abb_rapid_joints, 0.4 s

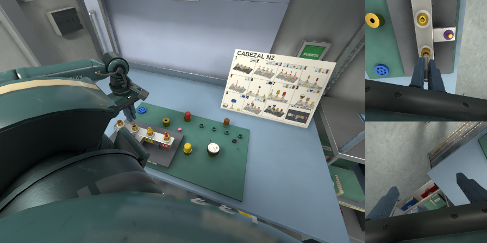R joints 117 56 -95 121 -68 97 -114, 358 -214 330, 0 0 -100, 0 100 0, 110. L joints 100 116 -107 121 -98 86 -76, 230 505 148, -1 1 -100, -99 -15 1, 8. Torso joints 493. Base. Head 47 46. Camera 84 59 563, 47 51 -72, 73 -68 0
T_ROB_R: MoveAbsJ [116.9,56.5,-94.7,121.3,-68.1,97.4,-114.3], vmax, fine, tool0;
T_ROB_R: g_MoveTo 110.0;
T_ROB_L: MoveAbsJ [100.1,116.2,-107.0,121.4,-98.3,86.4,-75.5], vmax, fine, tool0;
T_ROB_L: g_MoveTo 8.3;
Set_torso [493.4];
Set_base [0.0,0.0,0.0];
Set_head [47.2,45.8];

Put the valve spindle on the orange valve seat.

T_ROB_L: MoveAbsJ [100.5,115.8,-110.5,120.7,-99.9,83.7,-75.2], vmax, fine, tool0;
T_ROB_L: g_MoveTo 5.5;
Set_base [0.1,0.0,0.0];
